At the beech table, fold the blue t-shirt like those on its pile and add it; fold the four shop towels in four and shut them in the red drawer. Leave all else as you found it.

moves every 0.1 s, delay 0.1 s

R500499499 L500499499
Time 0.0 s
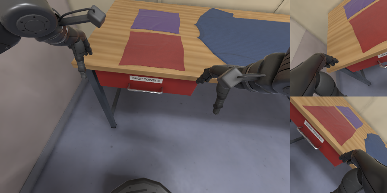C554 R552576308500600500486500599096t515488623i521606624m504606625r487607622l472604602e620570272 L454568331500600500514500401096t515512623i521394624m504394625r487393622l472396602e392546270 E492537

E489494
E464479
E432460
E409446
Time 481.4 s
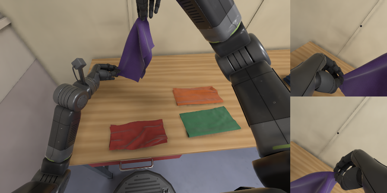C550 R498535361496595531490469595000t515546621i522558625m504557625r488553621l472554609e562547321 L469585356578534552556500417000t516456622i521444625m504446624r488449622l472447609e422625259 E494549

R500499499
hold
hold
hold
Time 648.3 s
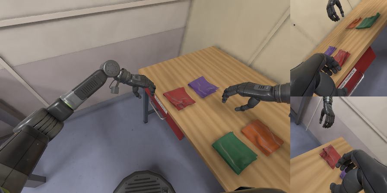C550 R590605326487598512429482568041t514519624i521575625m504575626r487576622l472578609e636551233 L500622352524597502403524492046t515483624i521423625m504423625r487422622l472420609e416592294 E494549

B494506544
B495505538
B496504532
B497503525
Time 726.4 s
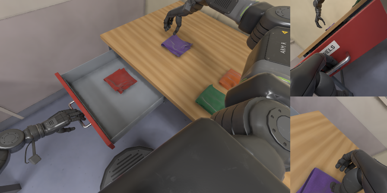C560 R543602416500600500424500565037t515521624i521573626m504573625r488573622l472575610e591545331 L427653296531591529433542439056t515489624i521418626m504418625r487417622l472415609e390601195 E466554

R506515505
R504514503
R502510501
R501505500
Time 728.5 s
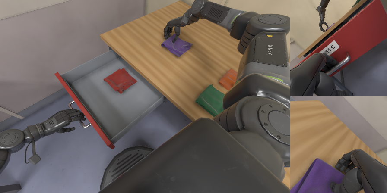C560 R545616419500600500425500566037t515521624i521573626m504573625r488573622l472575610e588551333 L427653296531591529433542439056t515489624i521418626m504418625r487417622l472415609e390601195 E466554

hold
hold
R499500498
R499501499
R500502499
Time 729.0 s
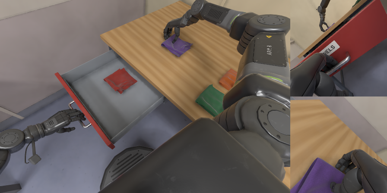C560 R545617419500600500425500566037t515521624i521573626m504573625r488573622l472575610e588551333 L427653296531591529433542439056t515489624i521418626m504418625r487417622l472415609e390601195 E466554

R500502499
R500503498
hold
R500502499
hold
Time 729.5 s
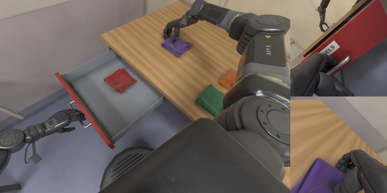C560 R545617419500600500425500566037t515521624i521573626m504573625r488573622l472575610e587551334 L427653296531591529433542439056t515489624i521418626m504418625r487417622l472415609e390601196 E466554

R500502499500500500500t501502500i500498500r500496500l500496500
R501502498t501508499i500495499m500498500r500494500l500494500
R502502497t500504500i500496500m500496500r500497500l500497500
Rt501507499i500496499m500498499r500497500l500496500
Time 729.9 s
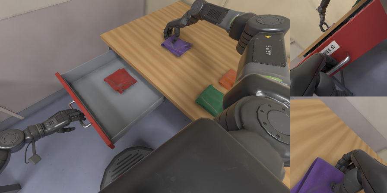C560 R545617419501600500425501566033t515523624i521570625m504572625r488568622l472571610e587551334 L427653296531591529433542439056t515489624i521418626m504418625r487417622l472415609e390601196 E466554

R501502498t501514497i500493499m500496499r500497500l500497500
R501502498t502522494i500489497m500495499r500496500l500496500
R501501497m500495499
R501501497t501514496i500492498m500495499r500497500l500497499
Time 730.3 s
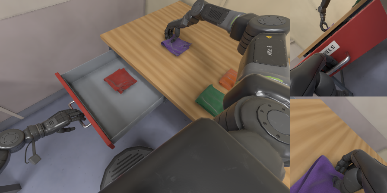C560 R546617418500600500425501566010t516539621i521561624m504566624r488565622l472567610e588551333 L427653296531591529433542439056t515489624i521418626m504418625r487417622l472415609e390601196 E466554

R502500497i500494499m500495499r500496500l500496499
R502500497i499494499l500496500
R502501497t501506498i499493498m500496499r500497500l500497500
R502502497t501507498i499492498m500496500r500497500l500497500
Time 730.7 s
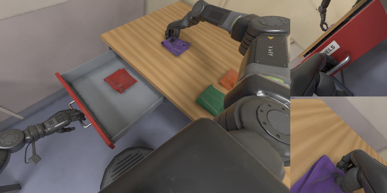C560 R546618417500600500425500566002t516544620i521559624m504562623r488561622l472563609e589551332 L427653296531591529433542439056t515489624i521418626m504418625r487417622l472415609e390601196 E466554

R503502497r500497500
Rt501508497i500491497m500496499l500498500
R503502497t501509497i500490497m500496499r500497500l500498500
R503503497i500489497l500498500
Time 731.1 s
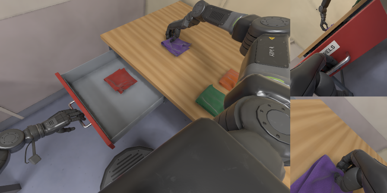C560 R547618417500600500425500566001t516544620i520560624m504560624r488558622l472560609e590551332 L427653296531591529433542439056t515489624i521418626m504418625r487417622l472415609e391601196 E466554

R504503497
R504503496t501510496m501496499r500498500l501498500
Ri500488497m501495499
Ri499488496
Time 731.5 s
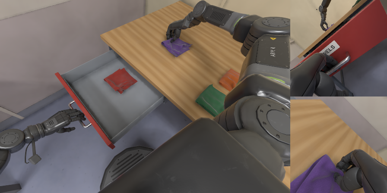C560 R547617417499600500425499566000t517544621i521560625m504559624r488556622l472558609e591551331 L427653296531591529433542439056t515489624i521418626m504418625r487417622l472415609e391601196 E466554

R502503498t500511495r500499500l500499500
Rt500512495i499487496m500495498r500498500l500498500
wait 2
R502503498t501513495m500495498
Ri500487495
Rm500495498r500499500l500499500
R502502498t501514494
R502500498
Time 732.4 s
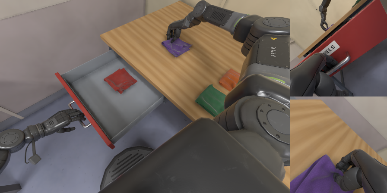C560 R547617417499600500425499566000t517544621i522559626m504558625r488553622l473555609e591551331 L427653296531591529433542439056t515489624i521418626m504418625r487417622l472415609e390601196 E466554

R502497498
R501493498499500499500
R501490498499500499500
R500486498499500498500i498486495
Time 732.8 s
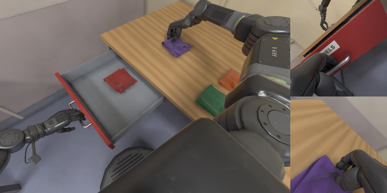C560 R548616416501600499425501566000t517543622i522559626m504557625r488553622l473554609e591551331 L427653296531591529433542439056t515489624i521418626m504418625r487417622l472415609e390601195 E466554

R500483498m501495498
R500480498499500498500
R502478497499499498500
R502475494m500495498
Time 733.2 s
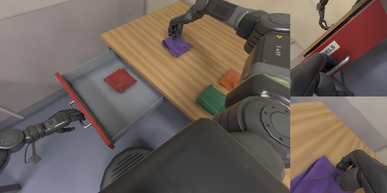C560 R548610416503600498425504566000t517543622i521559626m505557624r488553622l473554609e592549331 L427652296531591529433542439056t515489624i521418626m504418625r487417622l472415609e390601195 E466554

R504472492499500499500
R505468489
R505466487499500499500
R501465487499500499500r500499500
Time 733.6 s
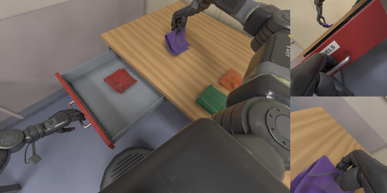C560 R550599412504600497425505566000t517543622i520559626m504557624r488553622l473554609e594546328 L427653296531591529433542439056t515489624i521418626m504418625r487417622l472415609e390601195 E466554

R495465488
R486465485499501498500
R479466480498501498500e502489498
R474473476498501498500
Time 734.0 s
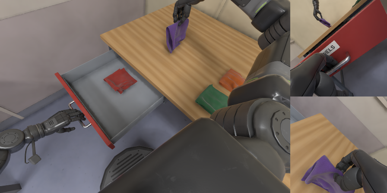C560 R547585407506600496425508566000t517543622i520559626m504557624r488552622l473554609e597544326 L427653296531591529433542439056t515489624i521418626m504418625r487417622l472415609e390601195 E466554

R472482474
R472492474499501499500
R472497475499501499500
R469499474
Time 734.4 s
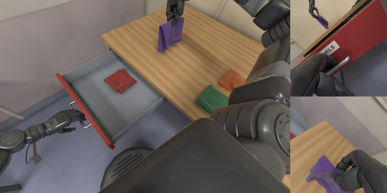C560 R536580398508599494426510567000t517543622i520559626m504557624r488552622l473554609e598542326 L427653297531591529433542439056t515489624i521418626m504418625r487417622l472415609e391601196 E466554

R467499474499500499500
R466498474e494494504 Le499500500
R466498474498501499500e491492505
R465498473
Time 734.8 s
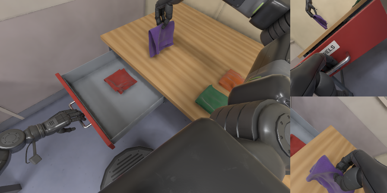C560 R525580389509599493427512567000t517543622i520559626m504557624r488552622l473554609e597541327 L427653297531591529433542439056t515489624i521418626m504418625r487417622l472415609e390601196 E466554

R464499473
R464499473499501500500
R465500473499501499500
R466499472
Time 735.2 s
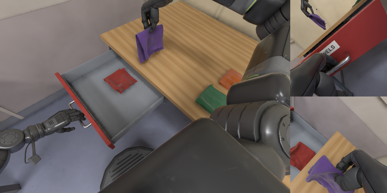C560 R509579377510599491428514568000t517543622i520559626m504557624r488552622l473554609e592538330 L427652296531591529433542439056t515489624i521418626m504418625r487417622l472415609e390600196 E466554

R467499472e483489508
R468499472499501500500
R469500472499501499500
R469503470
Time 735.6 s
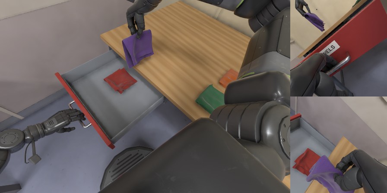C560 R496579366511599490429515569000t517543622i520559626m504557624r488552622l473554609e585534333 L427652296531591529433542439056t515489624i521418626m504418625r487417622l472415609e390601196 E466554

R470505470498500499500
R471508470498501499500
R470511470498501498500e471491509
R471514470
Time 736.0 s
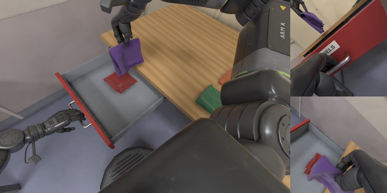C560 R485582355512598488429517569000t517543622i520559626m504557624r488552622l473554609e575532337 L427653296531591529433542439056t515489624i521418626m504418625r487417622l472415609e391601196 E466554

R472515471499500499500
R474516472499500499500
R476517473498501498500
R478518474
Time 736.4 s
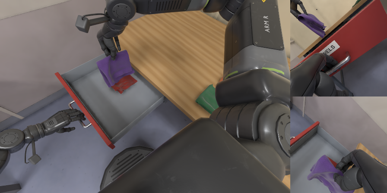C560 R472589343515598486430521569000t517543622i520559626m504557624r488552622l473554609e563530341 L428652296531591529433542439056t515489624i521418626m504418625r487417622l472415609e391600196 E466554

R481520475498500499500e472502504
R485520477498500499500
R488521478498500498500
R491520480
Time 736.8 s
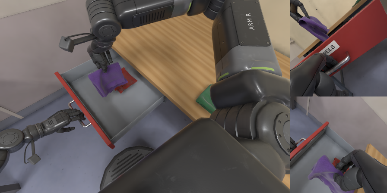C560 R465597333517597483431524569000t517543622i520559626m504557624r488552622l473554609e551530342 L428652296531591529433542439056t515489624i521418626m504418625r487417622l472415609e391600195 E466554

R493520481499500499500
R495519483498500499500
R496518485
R497516487499500499500
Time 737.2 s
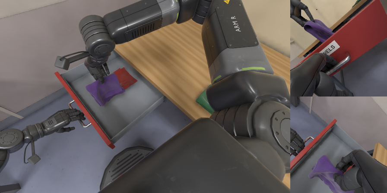C560 R462605325519596481432527568000t517543622i520559626m504557624r488552622l473554609e544533343 L428652296531591529433542439056t515489624i521418626m504418625r487417622l472415609e391600195 E466554

R498513489
R499510492
R500508494
R500506495499500500500
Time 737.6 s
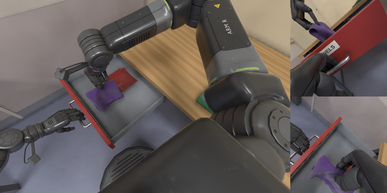C560 R461611322520596481432528568000t517543622i520559626m504557624r488552622l473554609e540536343 L428652296531591529433542439056t515489624i521418626m504418625r487417622l472415609e391600195 E466554

hold
R501500499
R501499499
Re499496499
